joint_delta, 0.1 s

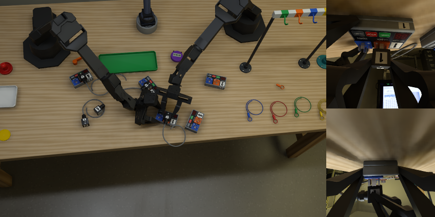R joints 39 37 92 83 24 -102, 474 -28 21, 27 74 -61, -94 35 0, 56. L joints 53 38 80 -59 24 72, 500 -1 64, 70 -37 -61, 47 88 1, 27. Camera 1023 -213 1412, -38 14 -92, 19 98 7

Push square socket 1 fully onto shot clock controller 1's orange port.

R500500500500500500495 L499501500497498505496
